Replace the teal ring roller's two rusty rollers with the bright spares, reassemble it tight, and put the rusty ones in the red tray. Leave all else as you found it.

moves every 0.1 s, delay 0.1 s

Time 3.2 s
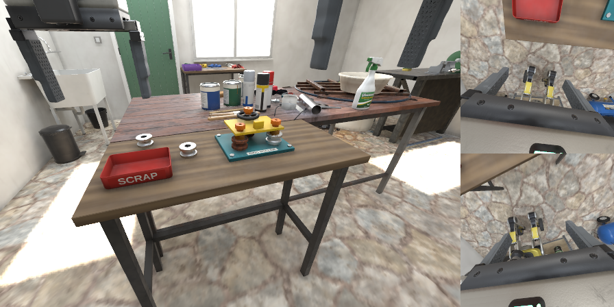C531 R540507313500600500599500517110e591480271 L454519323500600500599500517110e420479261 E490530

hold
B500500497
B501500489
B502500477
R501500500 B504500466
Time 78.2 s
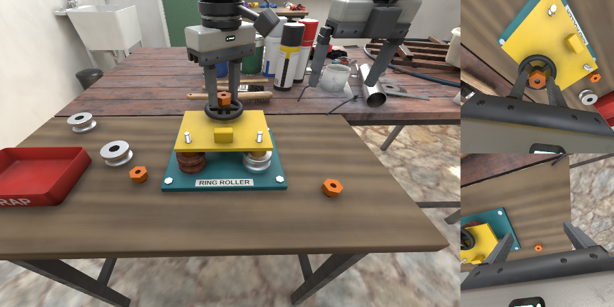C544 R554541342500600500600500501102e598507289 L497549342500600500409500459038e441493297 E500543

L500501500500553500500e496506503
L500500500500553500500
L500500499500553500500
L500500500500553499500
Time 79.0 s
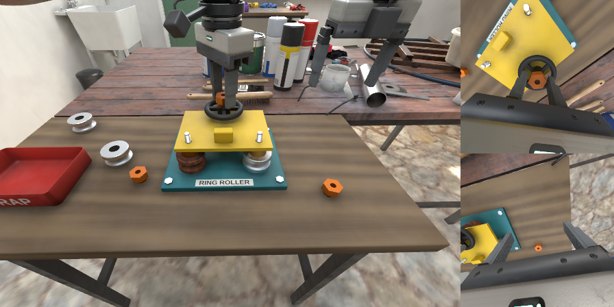C544 R554541343500600500600500501102e598507289 L497549342500600500463500593038e438501301 E500543

L500500500500553500500e499505502
L500500500500553500500
L500500500500553500500
L500500500500552500500
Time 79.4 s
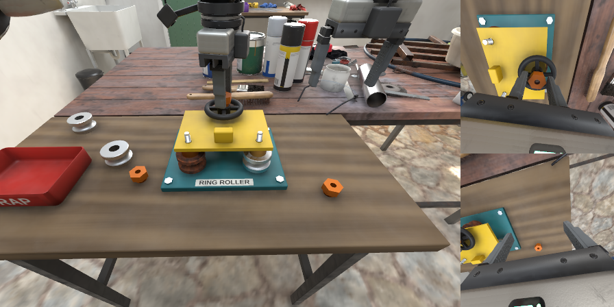C544 R554541343500600500600500501102e598507289 L497549342500600500541500591038e437504302 E500543

L500500500500552500500
L500500500500553500500
L500500500500553500500
L500501500500553500500e501503502
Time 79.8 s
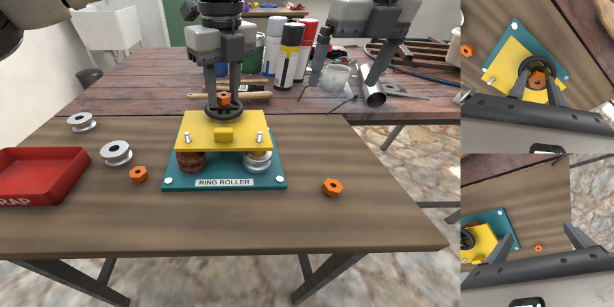C544 R554541343500600500600500501102e598507289 L497549342500600500594500533038e437507304 E500543

L500500500500549500500
L500499500500530500500
L500500500500510500500
hold
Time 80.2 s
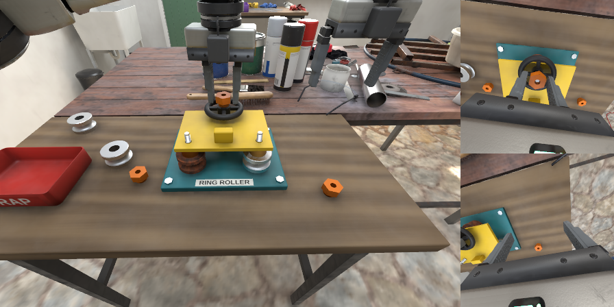C544 R554541343500600500600500501102e598507289 L497549342500600500599500487038e437508304 E500543

L500500500500500500461
hold
hold
hold
L500500500500496500500
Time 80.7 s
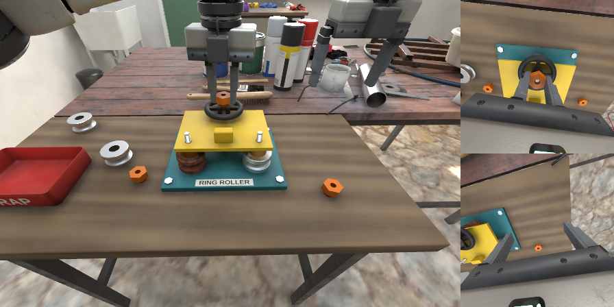C544 R554541343500600500600500501102e598507289 L497549342500600500599500487028e437508304 E500543

L500500500500478500500
L500500500500458500500
L500500500500449500500
L500500500500447500500
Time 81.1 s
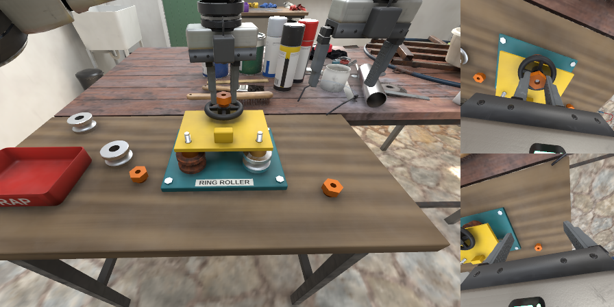C544 R554541343500600500600500501102e598507289 L497549342500600500596500530028e437507303 E500543

L500500500500447500500
L500500500500447500500e501491496
L500500500500447500500
L500500500500447500500
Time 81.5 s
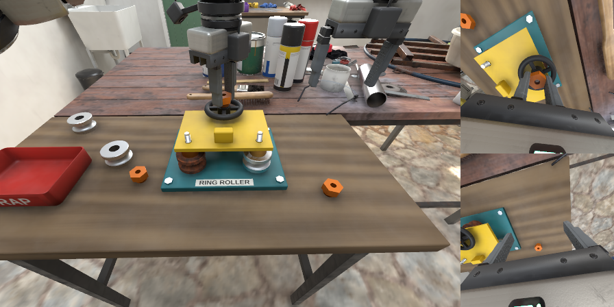C544 R554541343500600500600500501102e598507289 L497549342500600500545500589028e437503302 E500543

R500500500 L500500500500447500500
L500500500500447500500
L500500500500447500500e502491496
L500500500500447500500
